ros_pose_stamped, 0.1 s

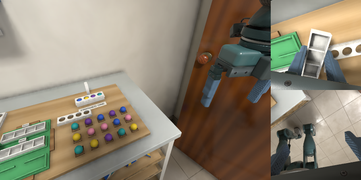R 323 -258 255, 0 0 -100, 0 -100 0, 110. L 301 429 82, 0 0 -100, 18 98 0, 35. Base. Camera 116 -10 449, 81 -10 -58, -12 -99 0
right_pose: {position: {x: 0.3232, y: -0.2583, z: 0.2554}, orientation: {x: -1.000, y: 0.000, z: 0.000, w: 0.000}}
right_gripper: {position: 0.1100}
left_pose: {position: {x: 0.3014, y: 0.4291, z: 0.0820}, orientation: {x: 0.090, y: 0.996, z: 0.001, w: 0.001}}
left_gripper: {position: 0.0354}
base: {forward: 0.0000, left: 0.0000, turn_left: 0.000}

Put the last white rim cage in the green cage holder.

right_pose: {position: {x: 0.3235, y: -0.2581, z: 0.2558}, orientation: {x: -1.000, y: 0.000, z: 0.000, w: 0.000}}
left_pose: {position: {x: 0.3067, y: 0.4039, z: 0.0806}, orientation: {x: 0.231, y: 0.973, z: 0.002, w: 0.002}}
left_gripper: {position: 0.0334}
